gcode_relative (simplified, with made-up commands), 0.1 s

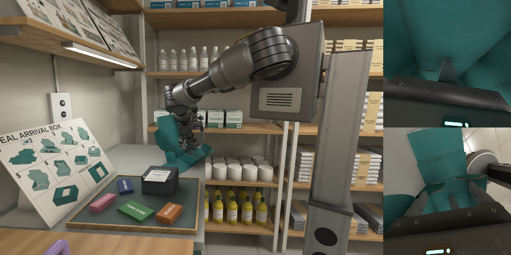R 580 -195 87, -15 -2 -99, -98 -10 15, 98. L 563 -122 18, 14 -43 -89, 99 14 8, 0. Base. Camera -81 819 396, 55 -81 -18, -83 -56 1

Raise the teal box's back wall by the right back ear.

T1 G91 G1 X-5.9 Y-0.9 Z-0.7 A0.0 B0.0 C0.0 S110.0
T2 G91 G1 X0.0 Y0.0 Z0.0 A0.0 B0.0 C0.0 S0.5
